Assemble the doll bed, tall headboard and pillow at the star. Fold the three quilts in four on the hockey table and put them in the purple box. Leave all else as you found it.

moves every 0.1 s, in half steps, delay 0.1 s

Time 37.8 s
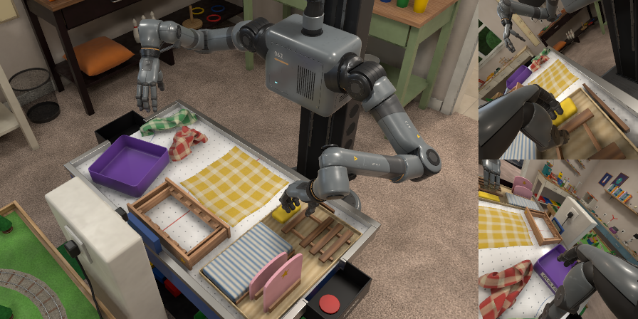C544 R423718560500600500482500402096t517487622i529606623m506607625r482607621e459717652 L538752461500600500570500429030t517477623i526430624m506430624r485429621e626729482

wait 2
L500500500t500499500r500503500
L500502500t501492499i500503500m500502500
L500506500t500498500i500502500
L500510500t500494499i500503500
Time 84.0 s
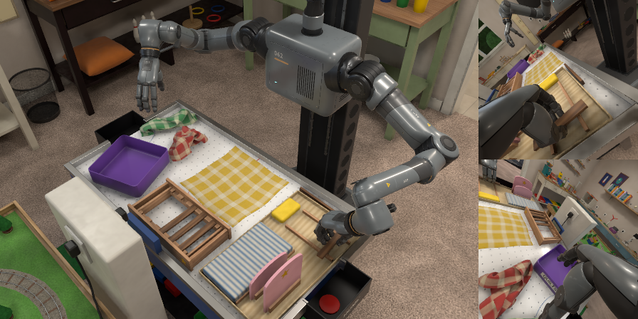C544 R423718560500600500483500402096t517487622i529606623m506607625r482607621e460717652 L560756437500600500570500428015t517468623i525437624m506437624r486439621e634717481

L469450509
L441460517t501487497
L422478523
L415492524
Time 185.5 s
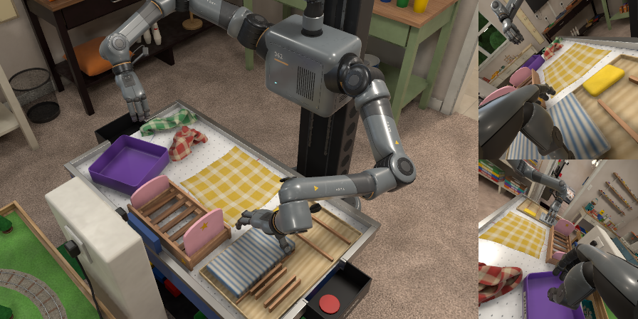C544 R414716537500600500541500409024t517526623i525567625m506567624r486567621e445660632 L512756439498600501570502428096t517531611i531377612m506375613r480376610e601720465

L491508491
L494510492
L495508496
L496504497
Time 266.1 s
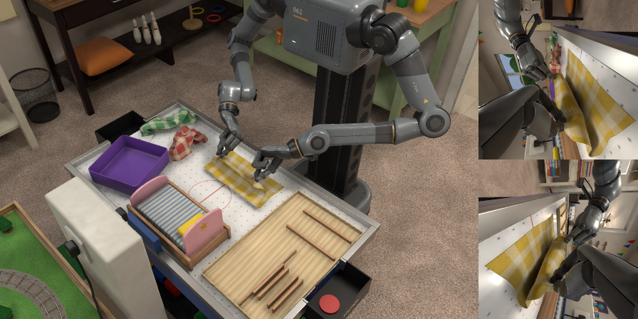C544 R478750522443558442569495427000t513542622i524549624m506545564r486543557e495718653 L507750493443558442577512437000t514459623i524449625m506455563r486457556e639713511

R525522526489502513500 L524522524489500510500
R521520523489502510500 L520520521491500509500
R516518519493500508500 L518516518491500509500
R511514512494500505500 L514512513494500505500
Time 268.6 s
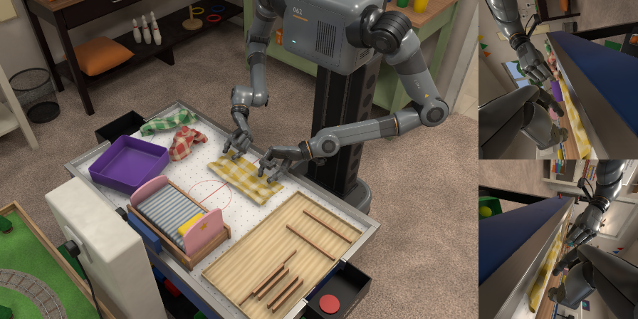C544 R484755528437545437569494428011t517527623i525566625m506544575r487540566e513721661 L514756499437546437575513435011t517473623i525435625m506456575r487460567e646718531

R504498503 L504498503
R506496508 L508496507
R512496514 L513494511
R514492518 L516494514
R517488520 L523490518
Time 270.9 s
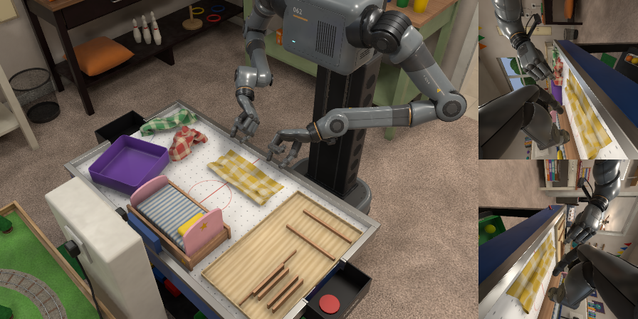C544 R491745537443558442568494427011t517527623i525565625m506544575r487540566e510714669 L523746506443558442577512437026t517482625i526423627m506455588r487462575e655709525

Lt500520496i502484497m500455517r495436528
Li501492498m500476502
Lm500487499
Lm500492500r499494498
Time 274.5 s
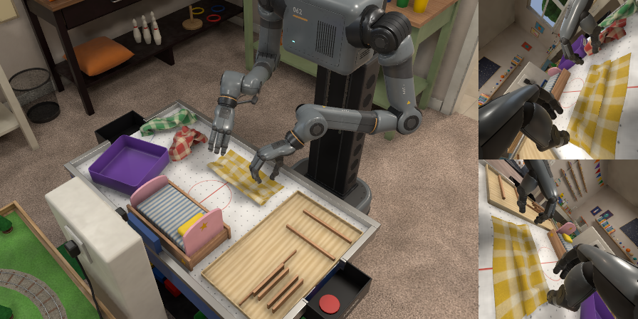C544 R477747525476595481488477403032t517522623i526571625m506571624r485572621e521731637 L513747491481595476596523515033t517478624i526429624m506429625r485429621e626728533

R479500486501524477500e468500478 L487502480526476498500
R482508487504524478500e469500475 L486508482521476496500
R486516482505526479500e471498475 L484516486518476495500
R490526480507528483500e475498474 L483528489516474492500e462504500
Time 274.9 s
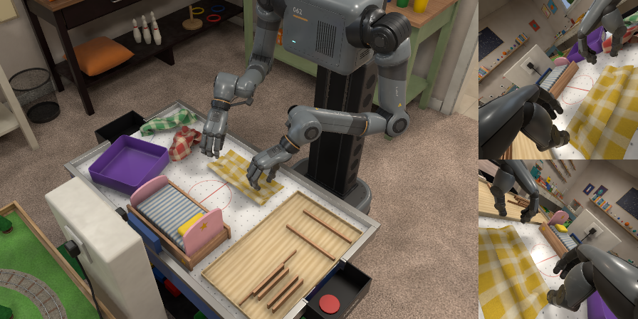C544 R474747522491599486467484407032t517522623i526571625m506571624r485572621e514731631 L510748487486599491592516536033t517478624i526429624m506429625r485429621e617730534

R490534480509528486500e476496472 L481536490515472490500e468500487
R493534481510526488500e487498471 L482536491511474492500e471500488
R495530482508522489500e488498472 L484532495510478493500e478500489
R496522488507516492500e485498481 L487524498506484495500e485498485
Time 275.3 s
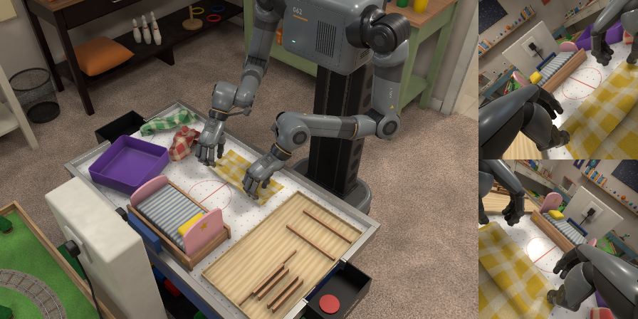C544 R472754518500600493447494416032t517522623i526571625m506571624r485572621e510730625 L506755485493600500584506555033t517478624i526429624m506429625r485429621e610731532

R496516493504512495500e486496490 L492516497504490495500e491496482
R498508496501508497500e490496494 L496510497503494496500e496498488
R501504497
R500500500500500500500
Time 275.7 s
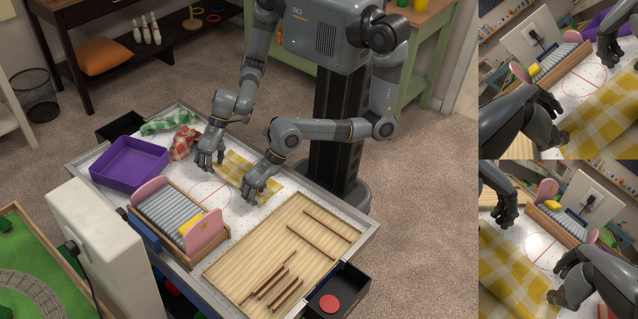C544 R471758516504600496439499421032t517522623i526571625m506571624r485572621e507730622 L505759484497600504578500562033t517478624i526429624m506429625r485429621e607730529

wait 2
R500500500
hold
R499502498 L499502498
R495504496 L495504496
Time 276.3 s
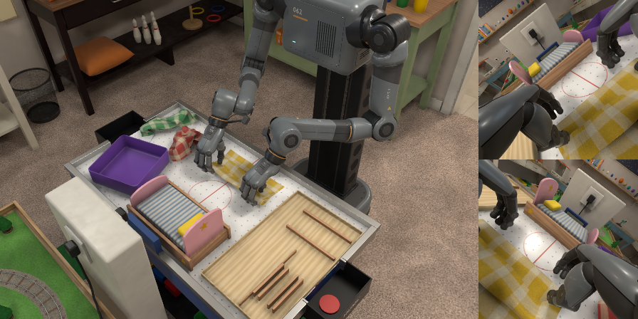C544 R471758516504600496439499421032t517522623i526571625m506571624r485572621e507730622 L505759484497600504578500562033t517478624i526429624m506429625r485429621e607730529

R492508493 L491508491
R490512489 L490512489
R492514493 L493512490501498502500
R496512497 L495510496
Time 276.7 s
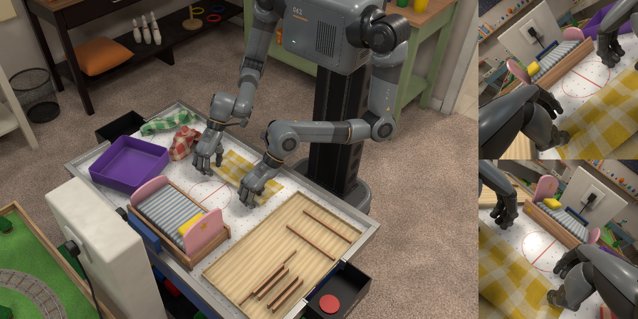C544 R469760514504600496439499421032t517522623i526571625m506571624r485572621e506729621 L503762482496600504578500562033t517478624i526429624m506429625r485429621e606730528

R500508500 L500508500
L501504502
hold
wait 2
R500502500 L500502500
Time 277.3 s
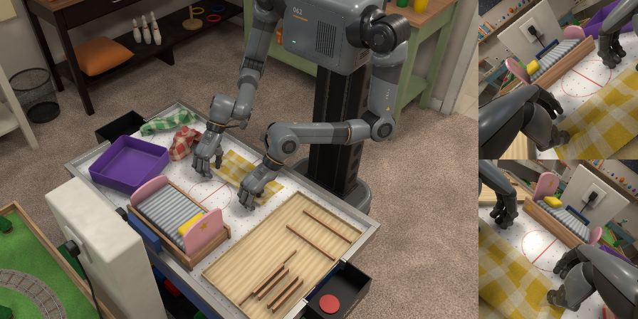C544 R469761514504600496439499421032t517522623i526571625m506571624r485572621e506729621 L503763482496600504578501563033t517478624i526429624m506429625r485429621e606730528

R500504500
R502504499 L500504500
R502504499 L500504500
R500504500 L500506500
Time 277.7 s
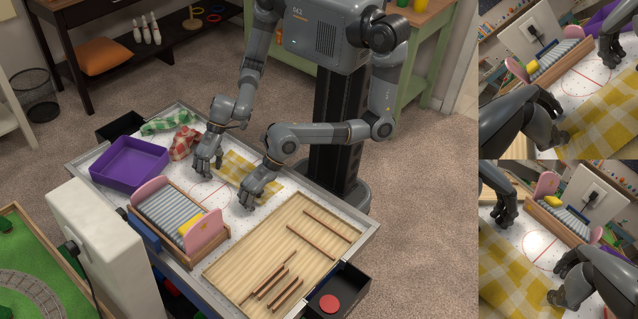C544 R469762514504600496439499421032t517522623i526571625m506571624r485572621e507729621 L503763482496600504578501563032t517478624i526429624m506429625r485429621e606730528

R500504500
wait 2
Rt500503500i500496500m500496500r500495500 Lt500495500i500502501m500504500r500504500
Rt500504500i500495500m500495500 Lt500494500i500503501m500505500r500505500
Rt500504500r501494500 Li500504500m500505500r500505500
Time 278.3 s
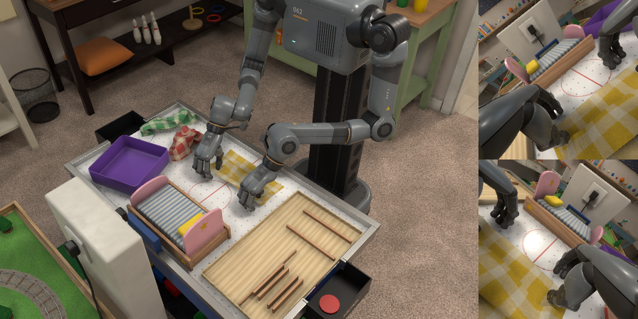C544 R469763514504600496439499421031t517523623i526570625m506570624r485571621e507730621 L503763482496600504578501563032t517478624i526429624m506430625r485429621e606730528

Rt500504500i500495500m500495500r501494500 Lt500494500i499506500m500505500r500505500
Rt500504500i500495500m500495500r501494500 Lt500495500i499506500m500505500r500505500
Rt500504500i500495500m500495500r501494500 Lt500494500i499505500m500505500r500505500
Rt500504500i500495500m500495500r501494500 Lt500494500i499506500m500505500r500505500
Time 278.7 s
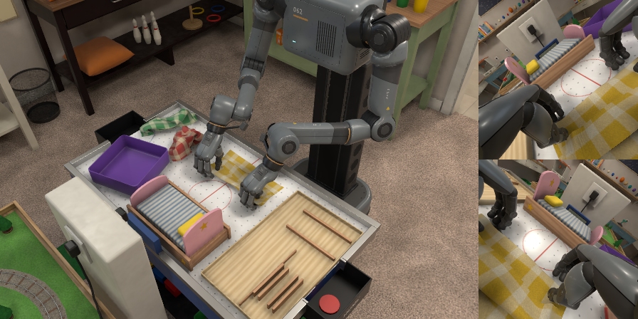C544 R470762514504600496439499421020t517527623i525564625m506564625r486563621e507730621 L503763482496600504578501563020t516472624i525435625m506436625r486436621e606730528

Rt500504500i500495500m500495500r501494500 Lt501493500i499506500m500505500r500505500
Rt500505500i500495500m500495500r501494500 Lt501493500i499506500m500505500r500505500
Rt500505500i499495500m500495500r501494499 Lt500493499i499507499m500505500r500505500
R498504501t500505500i499494500m500495500r501494499 Lt500493499i499507499m500505500r500505500
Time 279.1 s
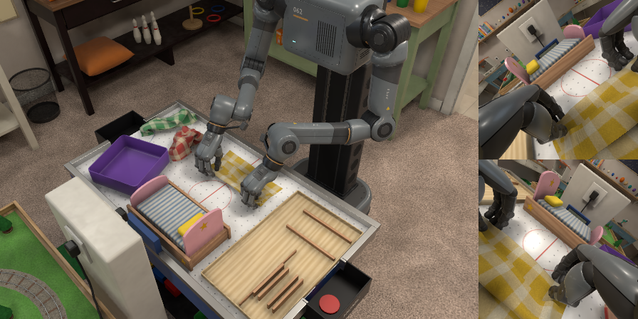C544 R470762514504600496439499421011t517530624i524558625m506558625r487556621e507730621 L503763482496600504578501563007t517466624i524442625m506442625r486442621e606730528

Rt500506500i499494500m500495500r501494500 Lt500493499i499506500m500505500r500505500
R500506500t500507499i499493499m500494499 L500504500i500505500m500506500r500505500
Rt500507499i499494498m500493499 Lt500499499i499506498m500506499r500505500
R500506500t500507499m500493499 Lt501494499i500505499m500502499r500504500
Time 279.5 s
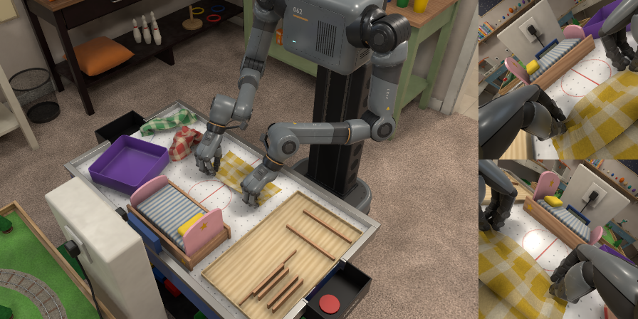C544 R469762514504600496439499421002t517534624i524552625m506554626r487549621e507730621 L503763482496600504578501563000t516463625i524447626m506447626r487448621e606730529

Lt502484495i499509497m500504497
Rt500506500 Lt503475491i499513495m500506496
Rt500507500i500498500 L500506500t504472489i499517493m500508496
Rt500508499
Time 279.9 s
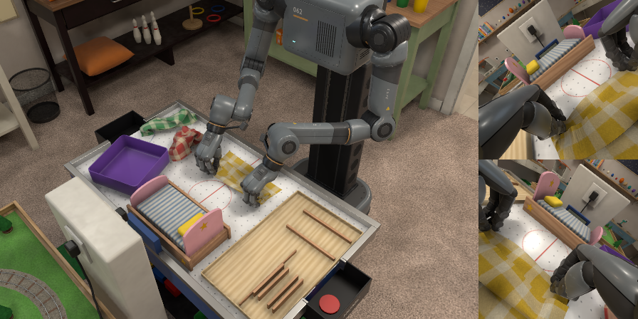C544 R469762514504600496439499421000t517538625i524550624m506550626r487548621e507730621 L503763482496600504578501563000t516461624i524448625m506448625r487452621e606730529

Ri500498500m500497499
R498506501t502516494i499492497m500495497 Lt504474489
Rt503524490i499487495m500492496
Rt504528488i499485494m500491495
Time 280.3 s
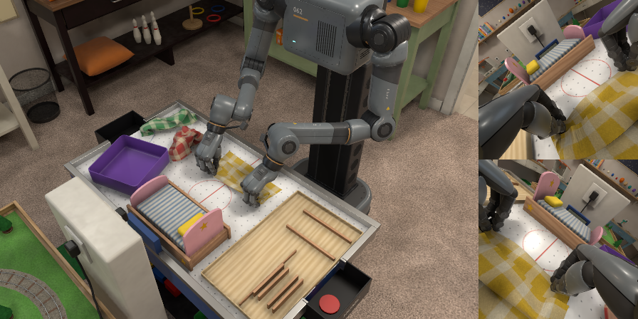C544 R470762514504600496439499421000t516540625i524550625m506549626r487548621e507730621 L503763482496600504578501563000t516461624i524448625m506448625r487452621e606730529

hold
hold
hold
hold
R500506500
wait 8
R498502501 L500502500
R501498502 L502498499
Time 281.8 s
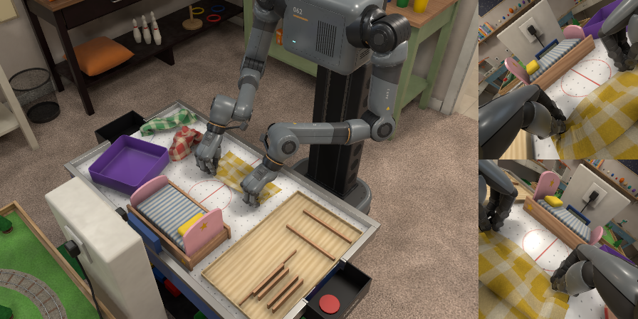C544 R469762514504600496439499421000t515543624i524550625m506548625r487548621e507730621 L503763482496600504578501563000t516461624i524448625m506448625r487452621e606730529

R501492502 L503494501
R501486502 L504486503499502498500
R501480502501498502500 L502480504
R504478503 L502478504
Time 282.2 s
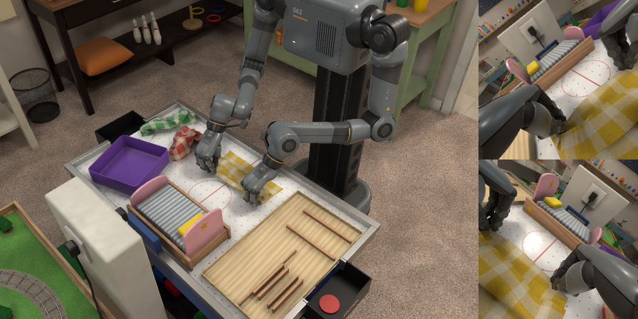C544 R470760514504600496439499421000t516543624i524550625m506548625r487548621e507730621 L503761483497600504578500562000t516461624i524448625m506448625r487452621e606730528

R504480503 L501480502
R501484502 L503484501
R501488502 L501488502
R502492499 L501492502
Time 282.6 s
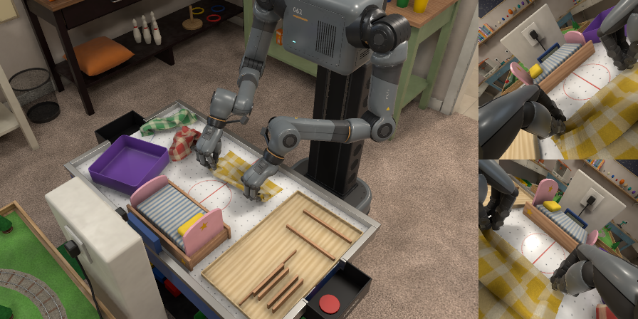C544 R470756515503600497439499421000t516543624i524550625m506548625r487548621e506729621 L503757483497600503578500562000t516461624i524448625m506448625r487452621e606730528

R502496499t501499500i500501500m500503500r500504500 L500494500
R500498500
hold
Rt501501499r500501500
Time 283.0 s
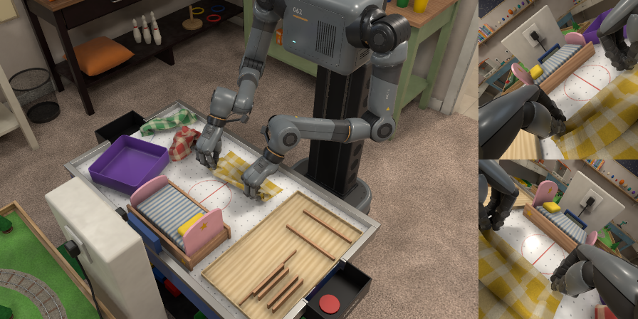C544 R470756515503600497439499421000t516541624i524552625m506550625r487551621e506729620 L503756483497600504578500562000t516461624i524448625m506448625r487452621e605730528

Rt501504499i500498499m500500499
Rt501503499
Rt501504499
Ri500497499
Ri500498499m500499500
Rt500503499
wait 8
R503500501t501502499i500498500m500500499r500501500 L500498500
Rt500495500i500505501m500506500r499507500 L500496500
R503500501t500485500i501513500m500518502r499516501 L498492501
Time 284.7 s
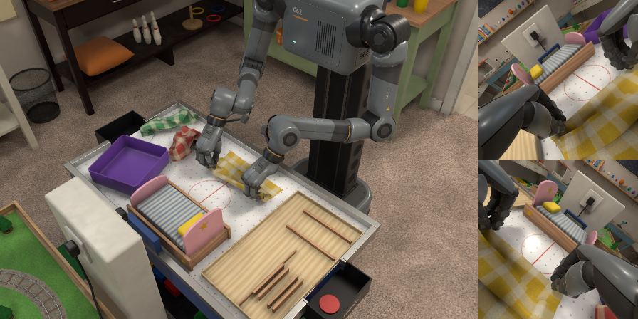C544 R470756515503600497439499421000t516542624i524553625m506551625r487552621e506729621 L503756483497600504578500562000t516461624i524448625m506448625r487452621e605730528

R504500503t500481501i502519500m500519501r498519501 L499490503
R506500503t500483500m500514500r499513500 L499488503
R508500503t501491500m500507499r499507499 L499488503
R508500503i500503499 L498486501
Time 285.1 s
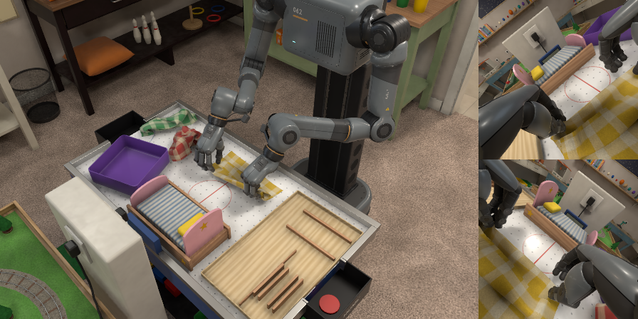C544 R471756515503600497439499421028t516525624i526569625m506569625r485570622e507730621 L503754483497600504578500562000t516461624i524448625m506448625r487452621e605730527

R506498503 L498486501
R505498502499502498500 L499486503
R504500503 L499488503
R504500503 L498492501
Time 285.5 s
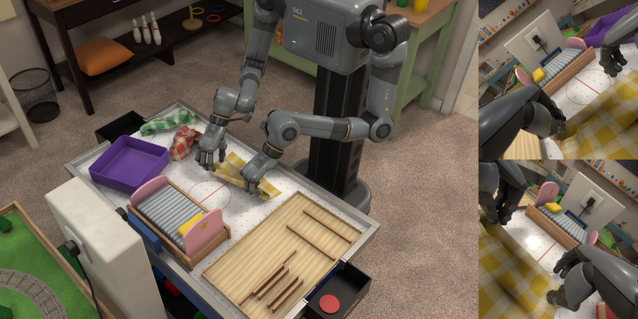C544 R473756516504600496439499421034t517521624i526572624m506572625r485572621e508730622 L503751484497600504578500562000t516461624i524448625m506448625r487452621e604730527

L500494500
hold
hold
L500500500
